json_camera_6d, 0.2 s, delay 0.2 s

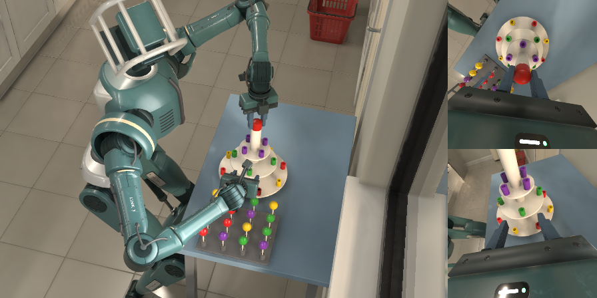R 69 87 1907, 23 -24 94, 96 21 -18, 61. L 104 -81 1921, -2 69 72, 94 -23 25, 32. Base. Camera 1577, 2 -69 -72
{"right": {"position": [0.069, 0.087, 1.907], "rotation": [0.153, -0.947, -0.283, 0.960, 0.210, -0.184], "gripper": 0.061}, "left": {"position": [0.104, -0.081, 1.921], "rotation": [-0.335, -0.688, 0.643, 0.942, -0.229, 0.246], "gripper": 0.032}, "base": [0.000, 0.000, 0.000]}

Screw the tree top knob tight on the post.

{"right": {"position": [0.069, 0.087, 1.907], "rotation": [0.153, -0.947, -0.283, 0.960, 0.210, -0.184], "gripper": 0.061}, "left": {"position": [0.104, -0.081, 1.921], "rotation": [0.486, -0.626, 0.610, 0.874, 0.363, -0.324], "gripper": 0.023}, "base": [0.000, 0.000, 0.000]}
